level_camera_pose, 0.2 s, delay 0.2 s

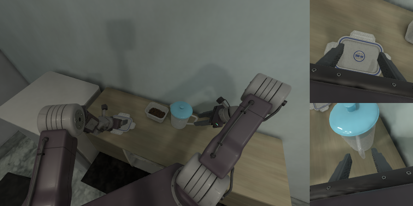R 241 707 474, -59 74 32, 48 1 88, 50. L -218 767 513, 16 77 62, 97 0 -24, 84. Camera 820, 0 76 64, 100 0 0
R560677369441574532548501588050 L445692378516577562597500476084

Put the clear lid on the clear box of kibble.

R556684371441574532547500588030 L446700381516576563597500476099
